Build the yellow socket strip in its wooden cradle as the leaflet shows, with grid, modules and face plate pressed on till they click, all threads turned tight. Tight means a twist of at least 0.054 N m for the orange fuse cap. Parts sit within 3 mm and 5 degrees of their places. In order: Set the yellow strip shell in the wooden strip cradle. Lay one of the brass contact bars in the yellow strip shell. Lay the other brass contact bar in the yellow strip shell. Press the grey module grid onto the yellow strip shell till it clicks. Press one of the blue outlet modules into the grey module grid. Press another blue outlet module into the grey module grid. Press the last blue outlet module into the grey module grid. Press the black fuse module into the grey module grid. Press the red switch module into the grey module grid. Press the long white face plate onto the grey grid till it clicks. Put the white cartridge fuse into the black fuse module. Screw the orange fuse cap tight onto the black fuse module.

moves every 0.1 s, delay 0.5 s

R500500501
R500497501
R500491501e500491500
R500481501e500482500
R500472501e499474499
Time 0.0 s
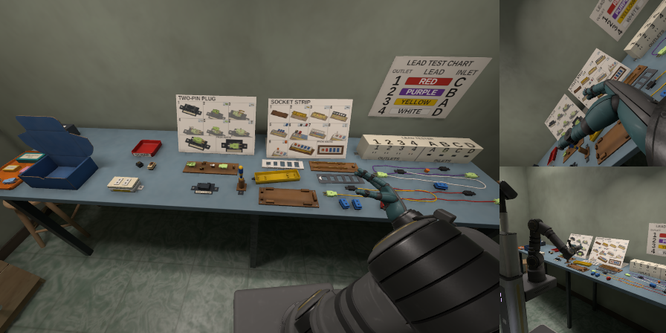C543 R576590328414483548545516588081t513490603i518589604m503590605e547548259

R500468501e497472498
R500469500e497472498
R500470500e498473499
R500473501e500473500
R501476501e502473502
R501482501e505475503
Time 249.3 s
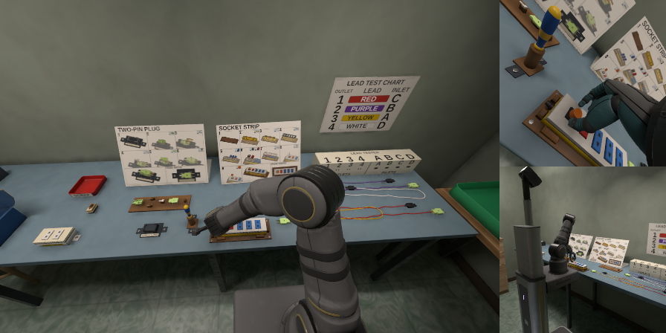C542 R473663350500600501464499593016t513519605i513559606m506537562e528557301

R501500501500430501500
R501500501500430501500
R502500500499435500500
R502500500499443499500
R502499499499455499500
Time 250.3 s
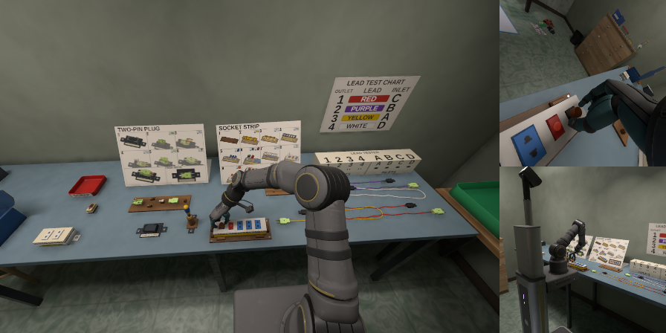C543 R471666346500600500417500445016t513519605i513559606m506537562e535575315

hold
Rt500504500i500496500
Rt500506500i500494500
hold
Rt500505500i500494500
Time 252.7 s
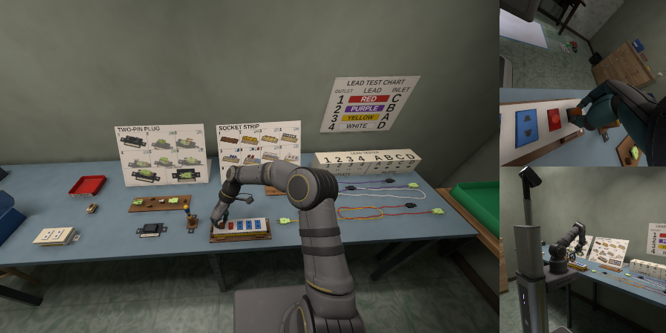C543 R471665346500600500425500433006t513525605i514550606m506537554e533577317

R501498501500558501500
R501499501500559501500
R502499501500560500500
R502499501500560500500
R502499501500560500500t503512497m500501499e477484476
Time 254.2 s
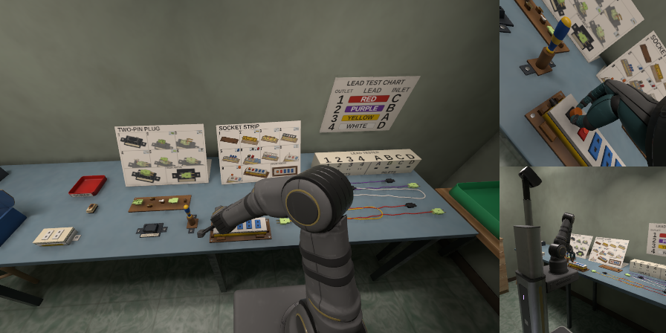C543 R471665347499600500500500600006t513525605i514550606m506538553e524560298

R501499499499559499500
R501499499499559499500
R501499499500556500500
R501499499500551500500
R501499499500542500500
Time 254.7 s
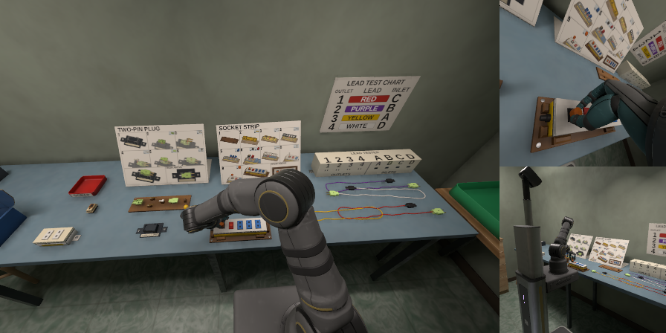C543 R472665347499600500570500572006t513525605i514550606m506538553e513569304

R501499499500533500500
R501499500500522500500
R501499500500512500500
hold
hold
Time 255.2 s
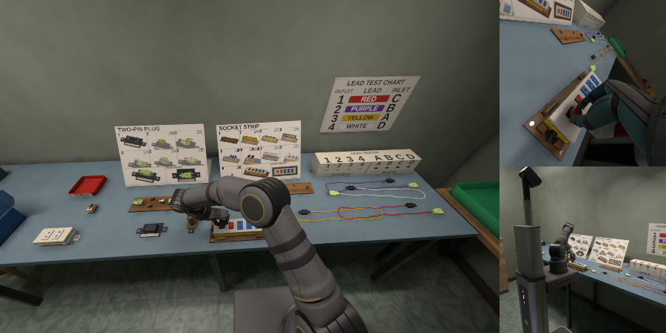C543 R472665346500600500600500503006t514525605i514550606m506538553e507581310

hold
hold
hold
hold
Rt501506499i500496499
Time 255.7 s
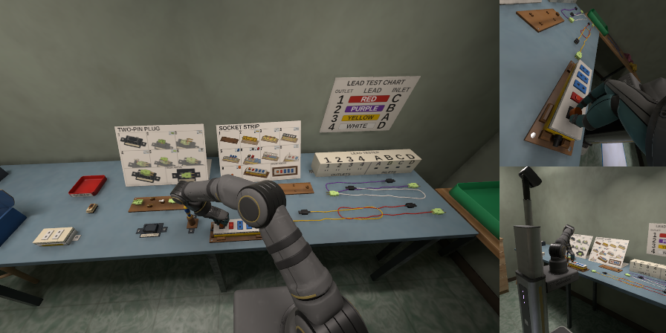C543 R472665346500600500599500483006t514525605i514550606m506538553e506584312

Rt499500500i500499500
Rt500499500i500501500
Rt500499500i500502500
Rt501498500i500502500
Rt501498500i500503500
Rt500493499i500507499m500499504
Rt499496499m500498506
Rt499498500i499505500m500498506
Rm499500505
R501500500500497500500m499500504
R501500500500490500500t500501500
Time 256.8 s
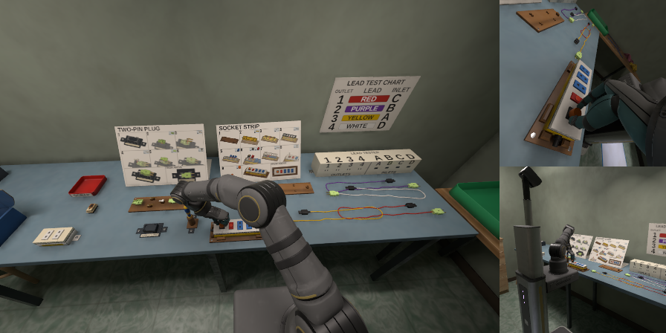C543 R472665346500600500599500483012t514522605i514553606m506538553e506584312

R501499501500481500500m500500502
R501499501500471500500
R501499501500459500500
R501499501500447500500
R500499501500439500500
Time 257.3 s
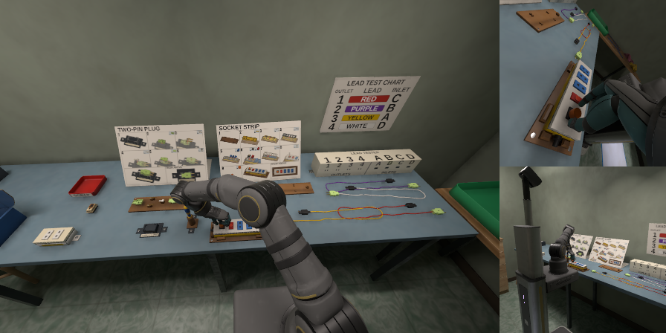C543 R472665346500600500599500485017t513519605i513560606m505536561e506583312

R500499501500434500500
R500499500500433500500
R500499500500433500500
R500500499500433500500
R500500499500433500500
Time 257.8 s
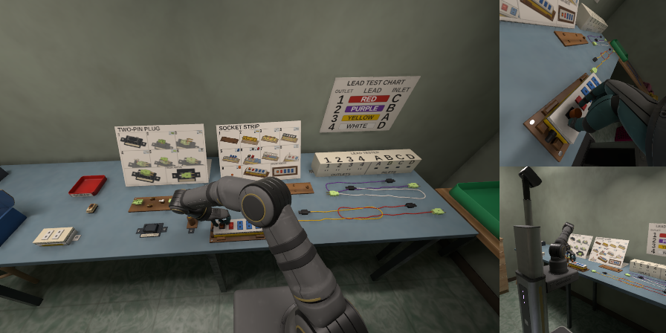C543 R472665346500600500590500544016t513519605i513560606m505536562e510575307

R500500499500432500500
R500499500500432500500
R500500499499433500500
R501500498499433500500
R501501498499433500500
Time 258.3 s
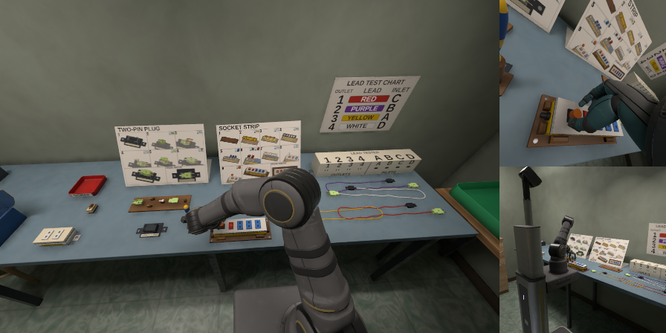C543 R471665347500600500525500597016t513519605i513560606m505536562e521562300

R501500499499433500500e534516525
R501499501499433500500
R501498502499433501500
R501499502500432501500e504527531
R502500501500432501500
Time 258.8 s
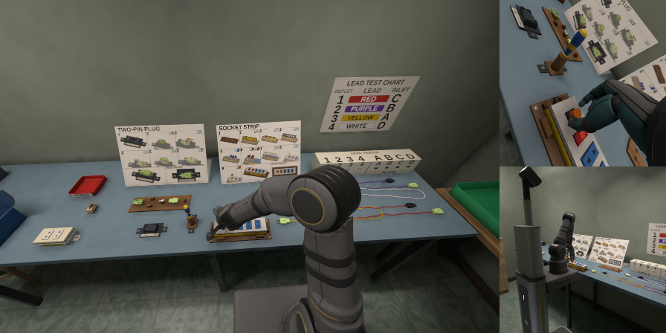C543 R471665346500600500428500569016t513519605i513560606m505536562e532559299

R502500500500437500500
R502500499499445500500
R502500499499456500500
R502500500499466500500
R501500500500477500500
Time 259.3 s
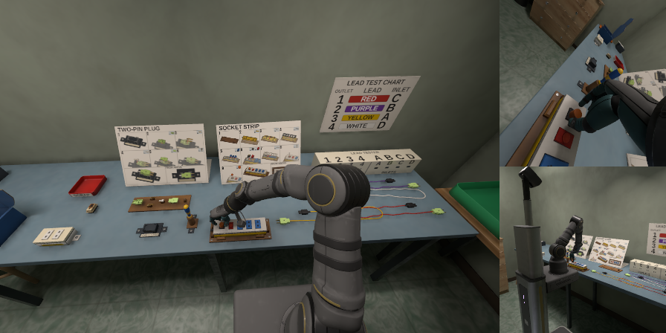C543 R471665346500600501402500481016t513519605i513560606m505536562e538569310

hold
hold
hold
hold
Rt500506500i500494500
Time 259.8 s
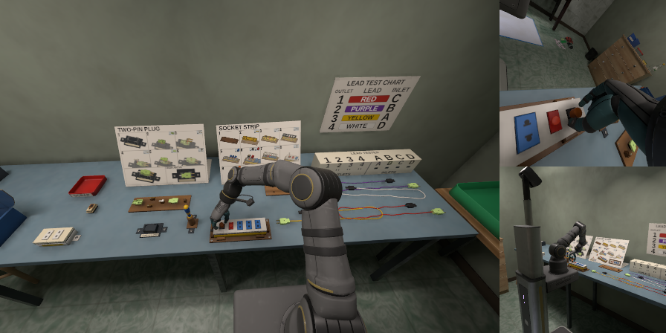C542 R473663348499600500429500429016t513519605i513560606m505536562e535576320

hold
Rt499506500i500493500
Rt499506500i500493500
Rt500501500i501493500
hold
Rt500506498i501494498
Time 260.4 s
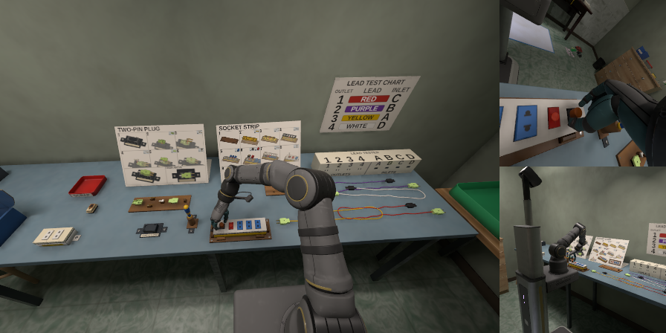C542 R473663348500600500434500425011t513523605i513556606m505536562e534577321

Rt500511497i501491497m500500498
Rt500513496i501490496m500500497
Rt501513496i502489496
Rm500500497
Rt501512497m500500497
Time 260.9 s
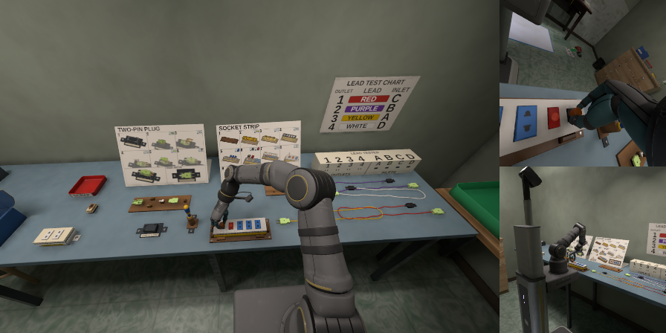C542 R473663348500600500434500425007t513524605i513551606m505536562e534577321

hold
hold
R501499500500506500500m500500497
R501499500500514500500
R501499500500525500500
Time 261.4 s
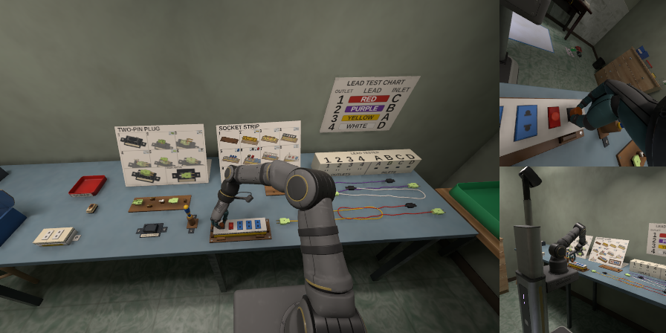C542 R473663348500600500434500425005t513526605i513551606m505537558e534577321

R500499500500534500500m500501498
R500499501500543500500
R500499501499549500500
R501499501500553500500
R501499500500554500500
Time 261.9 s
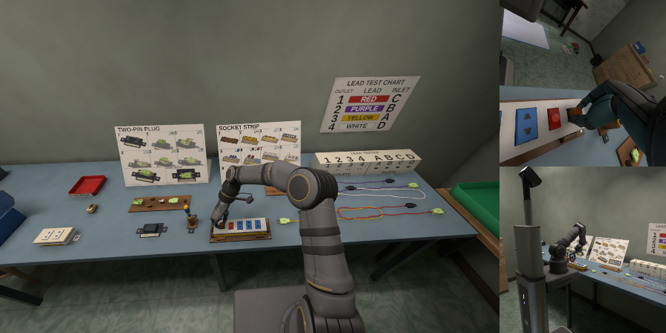C542 R473663348500600500422500437005t512526605i514550606m505537555e536575319

R501499501500555500500
R501499501500555500500
R501499501500554500500
R501499501501554500500t504512497i501490497m500500499
R501499501501554500500e473486478
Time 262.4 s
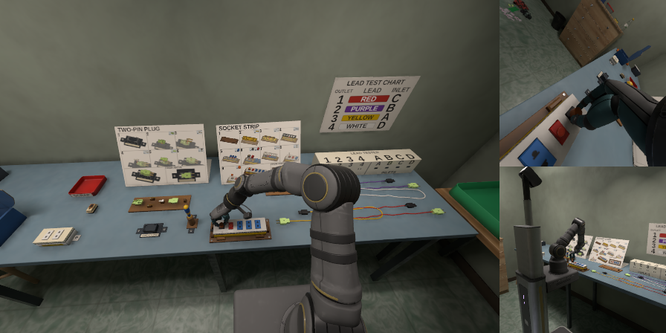C542 R472663349500600500400500495006t512525605i514550606m505538553e540565311

R501499501501554500500
R502499501500551500500
R502500500500547500500
R501500500500541499500
R501500500500536499500
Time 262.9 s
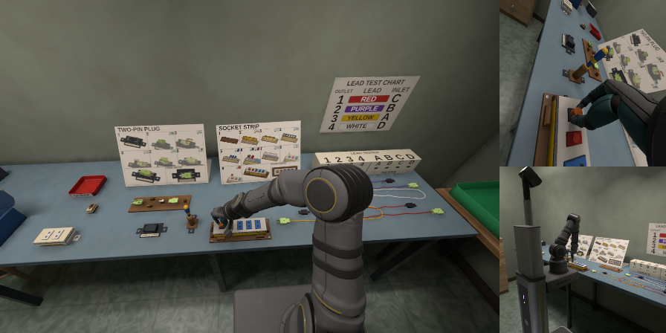C542 R473663349500600500425500566006t512525605i514550606m505538553e535557302

R501500499500531499500
R501500499500526500500
R501500500500522500500
R501499500500519500500
R501499500500513500500t506512497
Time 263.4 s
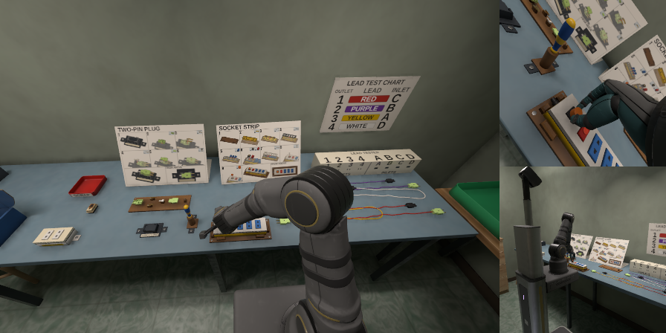C542 R473663349500600500481500598005t512526605i513550606m505538552e526557299

hold
hold
Rt508512497
hold
hold
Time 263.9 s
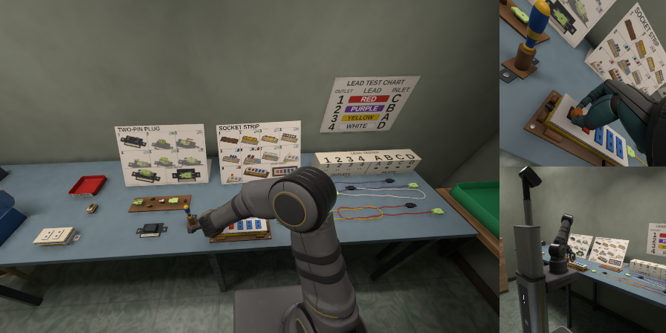C542 R473663349500600500512500599005t510526605i514550606m505538552e522559301

hold
hold
hold
R501500500500505500500
R501500500500509500500
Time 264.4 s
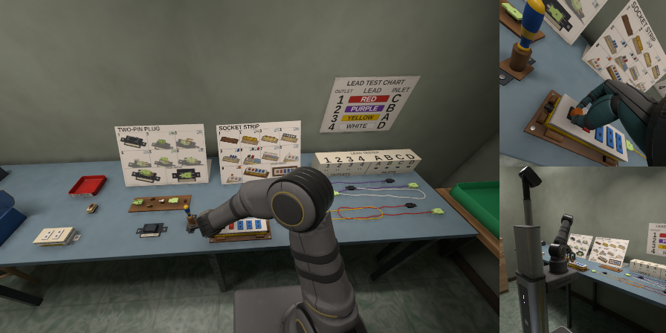C542 R473663349500600500514500599005t511526605i514550606m505538552e522559301

R501500500500513500500
R501499500500513500500
R501499500500510500500
hold
hold
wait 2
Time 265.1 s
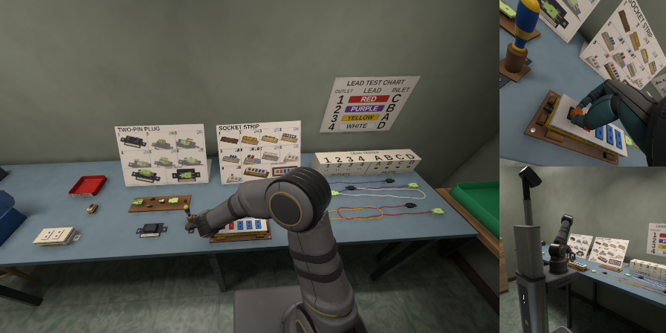C542 R473663349500600500523500597005t511526605i514550606m505538552e520560302

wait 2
R501500501500505500500
R501500501500509500500
R501500500500513500500
R501500500500513500500
R501500500500510500500
hold
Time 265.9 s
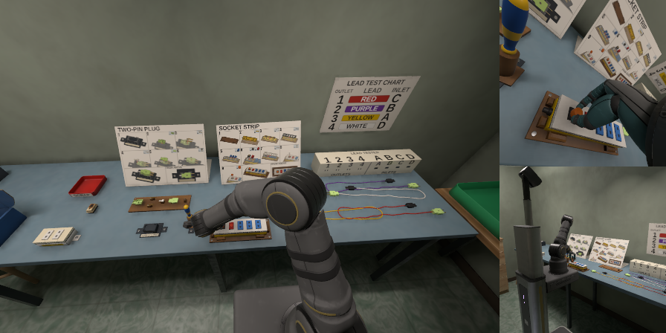C542 R473663349500600500529500596005t511526605i514550606m505538552e520561302

Rt501511497
hold
hold
hold
hold
